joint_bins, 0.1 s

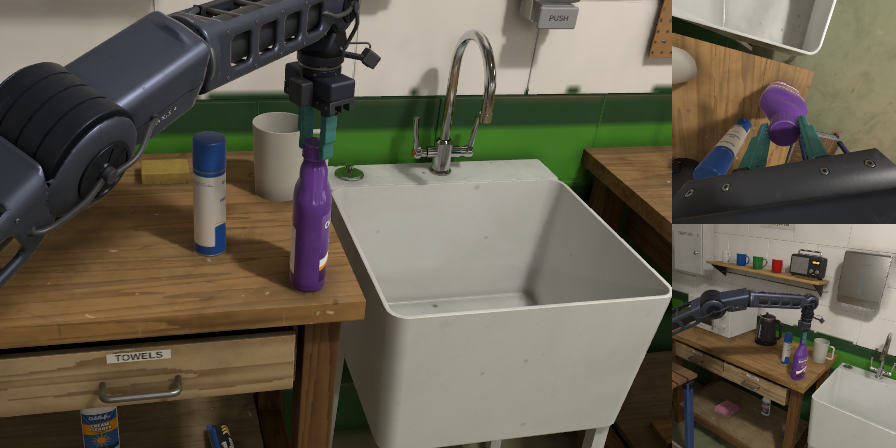R joints -35 55 24 38 -20 89 23, 841 578 245, 1 0 -100, 46 -89 0, 39. Camera 588 -515 743, 23 84 -49, 97 -22 7

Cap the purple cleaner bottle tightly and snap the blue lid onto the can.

126 127 121 128 134 127 167 66
